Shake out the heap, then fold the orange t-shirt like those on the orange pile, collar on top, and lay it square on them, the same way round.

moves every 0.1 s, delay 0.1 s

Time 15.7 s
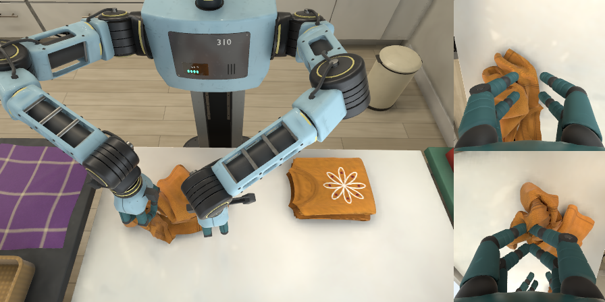C558 R451658309500600501520499598000t519490629i519506627m481505628r481495628e392595357 L491665309501598520515520403032t519524631i519476631m481476631r481524631e551593343

hold
R501499501
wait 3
R500499501499500498500 L499502499499499500500
R499499502499500495500 L496505496498498500500i500501500m500501500
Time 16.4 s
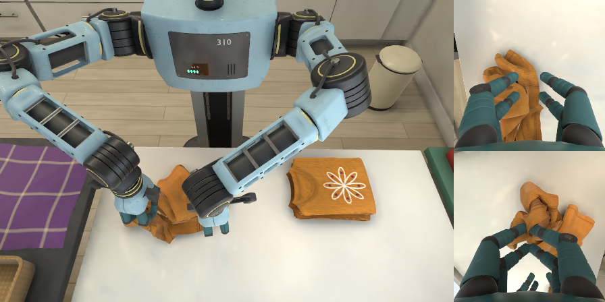C558 R451658309500600500520499598000t519490629i519506627m481505628r481495628e392595357 L491664309501598520515520403032t519524631i519476631m481476631r481524631e551593343

R498499502499499491500 L493510493497497500500
R497498501500499488500 L490513491496496501500t500499500r500498500
R497498501500499485500 L488517491495496501500r500499500
R497498501500499484500 L487519493494495501500
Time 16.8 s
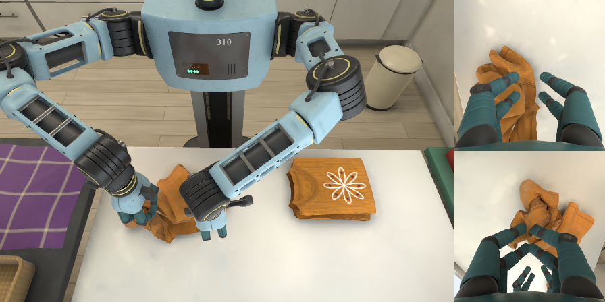C558 R451658309511599500519498598000t519490629i519506627m481505628r481495628e387597360 L489668306500599517518517403031t519524631i519477631m481477631r481523631e548595342

R497499501499499484500 L488520495494496501500
R498499501499499485500 L488521499495496501500
R498500501499499486500 L488522502
R499500501499499488500 L488522503
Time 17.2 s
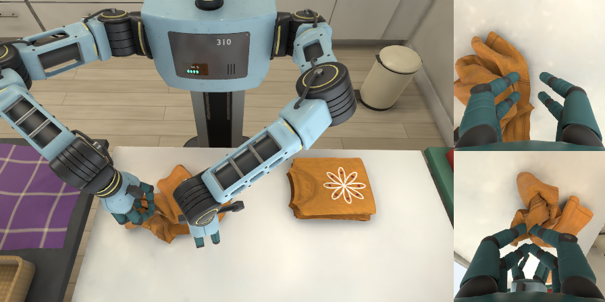C558 R450658309529596499517496598000t519490629i519506627m481505628r481495628e381602365 L484675304498599511523511403030t519523631i519477631m481477631r481523631e544598341

R499500501499499490500 L489521504
R500500501500499493500 L492519504
R501499501500499495500 L495516506
L498511507
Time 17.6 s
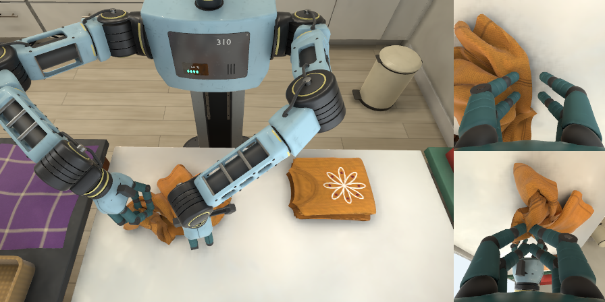C558 R450658309540592499516494599000t519490629i519506627m481505628r481495628e378604367 L480682305498599511524511403030t519523631i519477631m481477631r481523631e541602341

L500506506
hold
hold
L500502502500500500500
